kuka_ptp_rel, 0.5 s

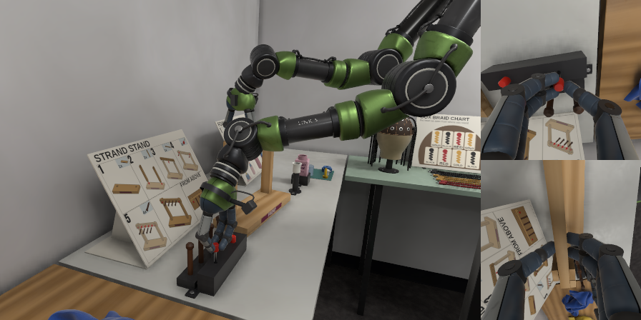R joints -31 32 65 -27 -67 -136, 650 61 267, 0 0 -100, -99 17 0, 10, tips 0 -13 144, 12 14 146, -12 14 146. L joints 11 17 59 -40 -59 -99, 583 379 94, 9 -2 -100, 26 96 0, 4, tips 0 11 145, 12 -11 146, -12 -9 146. Torso joints 820. Base. Camera 328 928 442, 33 -91 -25, -94 -35 3

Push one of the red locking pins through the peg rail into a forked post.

R: PTP_REL {A1 0.00, A2 0.03, A3 -0.05, A4 0.00, A5 0.01, A6 0.00}
R: GRIP(0.0)
L: PTP_REL {A1 0.76, A2 -2.26, A3 11.84, A4 7.43, A5 -10.26, A6 -2.45}
L: GRIP(0.0)
